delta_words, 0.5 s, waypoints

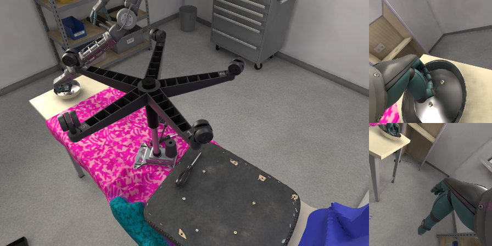R -583 886 1875, 0 100 0, -82 0 -58, 96, tips 15 -12 123, 21 106 124, 4 106 125, -13 107 122. L -693 1011 1234, -9 100 -2, 96 10 27, 0, tips 16 -35 106, 19 -52 108, 6 -44 64, -10 -42 57. Base. Camera 1023, 0 71 70, 100 0 0

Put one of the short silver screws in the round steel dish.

R right 1 away 1t500500500i500500500m500500500r500500500 L right 2 away 2 tipaway 0t502496498i501504498m500500501r500500500 B500500500
